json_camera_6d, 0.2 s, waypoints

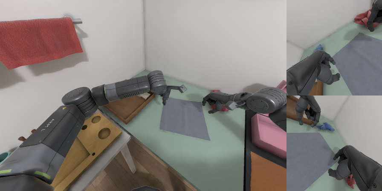R 351 67 523, -5 65 76, -25 -74 62, 20, tips 15 22 124, 15 72 125, 7 44 74, -10 40 66, -21 39 59. L 137 31 574, 11 76 64, -45 62 -65, 20, tips 15 -22 124, 15 -72 125, 6 -43 74, -10 -40 66, -22 -39 59. Base. Head 12 32. Camera 1262, -4 -75 -66
{"right": {"position": [0.351, 0.067, 0.523], "rotation": [-0.967, 0.160, -0.200, -0.252, -0.743, 0.621], "gripper": 0.020, "thumb": [0.015, 0.022, 0.124], "index": [0.015, 0.072, 0.125], "middle": [0.007, 0.044, 0.074], "ring": [-0.010, 0.040, 0.066], "little": [-0.021, 0.039, 0.059]}, "left": {"position": [0.137, 0.031, 0.574], "rotation": [0.887, 0.214, -0.410, -0.448, 0.617, -0.647], "gripper": 0.020, "thumb": [0.015, -0.022, 0.124], "index": [0.015, -0.072, 0.125], "middle": [0.006, -0.043, 0.074], "ring": [-0.010, -0.040, 0.066], "little": [-0.022, -0.039, 0.059]}, "base": [0.000, 0.000, 0.000], "head": [0.202, 0.550]}

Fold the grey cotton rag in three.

{"right": {"position": [0.336, 0.099, 0.505], "rotation": [-0.998, -0.056, -0.038, 0.014, -0.722, 0.692], "gripper": 0.020, "thumb": [0.015, 0.022, 0.124], "index": [0.015, 0.073, 0.125], "middle": [0.007, 0.044, 0.074], "ring": [-0.010, 0.041, 0.065], "little": [-0.021, 0.039, 0.059]}, "left": {"position": [0.128, 0.067, 0.550], "rotation": [0.929, 0.114, -0.351, -0.340, 0.638, -0.691], "gripper": 0.021, "thumb": [0.015, -0.022, 0.124], "index": [0.015, -0.073, 0.125], "middle": [0.006, -0.043, 0.074], "ring": [-0.010, -0.040, 0.066], "little": [-0.021, -0.039, 0.059]}, "base": [0.000, 0.000, 0.000], "head": [0.198, 0.547]}
